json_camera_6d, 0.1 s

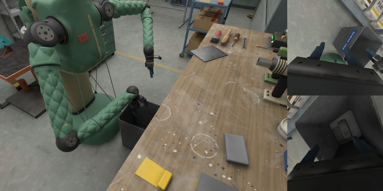R -17 114 1310, 29 67 69, -67 65 -36, 110. L 73 -182 1454, 15 86 49, -12 51 -85, 66. Camera 1432, 1 -72 -69
{"right": {"position": [-0.017, 0.114, 1.310], "rotation": [0.688, 0.354, -0.633, -0.666, 0.654, -0.359], "gripper": 0.110}, "left": {"position": [0.073, -0.182, 1.454], "rotation": [0.981, -0.074, -0.181, -0.119, 0.506, -0.854], "gripper": 0.066}}

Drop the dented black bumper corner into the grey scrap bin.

{"right": {"position": [-0.024, 0.080, 1.277], "rotation": [0.689, 0.356, -0.632, -0.667, 0.653, -0.360], "gripper": 0.110}, "left": {"position": [0.073, -0.182, 1.454], "rotation": [0.981, -0.074, -0.181, -0.119, 0.506, -0.854], "gripper": 0.066}}
